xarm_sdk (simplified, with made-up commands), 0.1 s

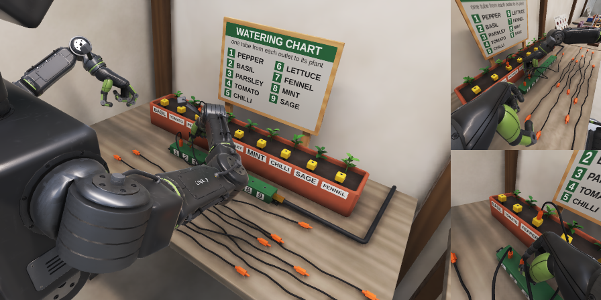R 608 133 78, -18 38 -91, 91 42 0, 1, tips 15 34 124, 16 57 125, 7 45 63, -10 43 56, -22 42 51. L 466 324 189, -33 -40 -85, -83 55 7, 26, tips 16 -18 107, 16 -76 108, 6 -44 74, -10 -40 66, -21 -39 59. Base. Camera -97 -470 664, 70 45 -56, 58 -81 8
right.set_servo_cartesian([608.0, 132.6, 77.6, -180.0, -24.9, 114.7])
right.set_gripper_position(13)
right.move_thumb(14.7, 34.4, 124.2)
right.move_index(16.2, 56.5, 125.3)
right.move_middle(6.8, 45.4, 62.6)
right.move_ring(-10.0, 42.8, 55.8)
right.move_little(-22.0, 42.2, 50.8)
left.set_servo_cartesian([465.8, 324.4, 188.7, 175.5, -31.3, -121.2])
left.set_gripper_position(232)
left.move_thumb(16.1, -18.4, 106.7)
left.move_index(16.2, -75.5, 107.6)
left.move_middle(6.0, -43.7, 74.1)
left.move_ring(-9.8, -40.2, 66.2)
left.move_little(-21.4, -38.7, 59.3)
base.move(0.0, 0.0, 0.0)

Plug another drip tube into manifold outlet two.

right.set_servo_cartesian([607.5, 132.5, 77.3, -180.0, -24.9, 114.8])
right.set_gripper_position(0)
right.move_thumb(17.4, 54.5, 117.1)
right.move_index(19.8, 38.5, 117.7)
right.move_middle(6.7, 44.5, 62.9)
right.move_ring(-10.1, 43.1, 55.7)
right.move_little(-21.6, 42.2, 50.7)
left.set_servo_cartesian([465.7, 324.2, 188.7, 175.5, -31.3, -121.2])
left.set_gripper_position(235)
left.move_thumb(16.2, -17.7, 106.3)
left.move_index(16.1, -75.5, 107.6)
left.move_middle(5.8, -43.8, 73.7)
left.move_little(-21.2, -38.6, 59.3)
base.move(0.1, 0.0, 0.0)
